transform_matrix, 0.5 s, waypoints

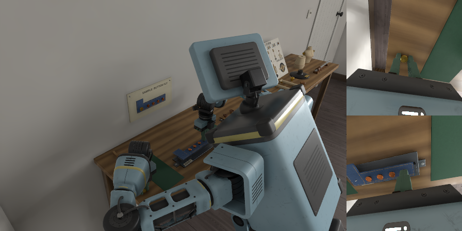R 379 -86 856, 0 0 -100, -9 -100 0, 0. L 406 316 815, 0 0 -100, -10 -99 0, 19. Base. Camera -144 779 1623, 54 -65 -53, -77 -64 -1
right matrix: 0.996 -0.093 -0.003 0.379 -0.093 -0.996 0.004 -0.086 -0.004 -0.004 -1.000 0.856; gripper: 0.000
left matrix: 0.994 -0.105 -0.004 0.406 -0.105 -0.994 0.004 0.316 -0.005 -0.004 -1.000 0.815; gripper: 0.019
base: 0.000 0.000 0.000

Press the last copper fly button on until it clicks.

right matrix: 0.996 -0.093 -0.004 0.379 -0.093 -0.996 -0.003 -0.088 -0.004 0.003 -1.000 0.841
left matrix: 0.995 -0.104 -0.004 0.406 -0.104 -0.995 0.005 0.316 -0.004 -0.005 -1.000 0.815; gripper: 0.000
